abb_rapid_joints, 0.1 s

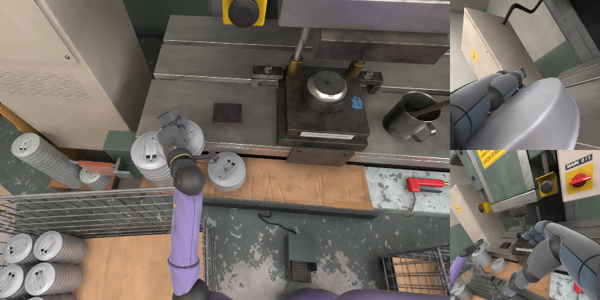R joints 125 31 -29 115 90 -91 106, 417 -71 459, -3 86 -51, 99 10 10, 83, tips 17 -11 104, 26 92 107, 7 92 107. L joints 67 72 -14 87 34 -58 44, 661 650 226, 59 23 -77, -58 -54 -61, 0, tips 51 -85 66, 26 -76 101, 7 -76 101. Torso joints 115. Camera 297 463 854, 45 5 -89, 9 -100 -1
T_ROB_R: MoveAbsJ [125.5,30.8,-28.6,114.8,89.8,-90.7,105.5], vmax, fine, tool0;
T_ROB_R: g_MoveTo 82.6;
T_ROB_R: Set_thumb [16.7,-10.8,104.2];
T_ROB_R: Set_index [26.3,91.7,106.6];
T_ROB_R: Set_middle [7.2,91.7,106.6];
T_ROB_L: MoveAbsJ [67.2,72.0,-14.0,87.2,34.1,-57.8,44.4], vmax, fine, tool0;
T_ROB_L: g_MoveTo 0.0;
T_ROB_L: Set_thumb [50.6,-84.9,66.4];
T_ROB_L: Set_index [26.3,-75.8,100.8];
T_ROB_L: Set_middle [7.2,-75.8,100.8];
Set_torso [115.5];

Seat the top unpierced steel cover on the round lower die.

T_ROB_L: MoveAbsJ [68.4,70.9,-14.0,94.7,34.8,-63.1,45.7], vmax, fine, tool0;
T_ROB_L: Set_thumb [50.5,-84.9,66.5];
T_ROB_L: Set_index [26.3,-67.8,98.8];
T_ROB_L: Set_middle [7.2,-67.8,98.8];
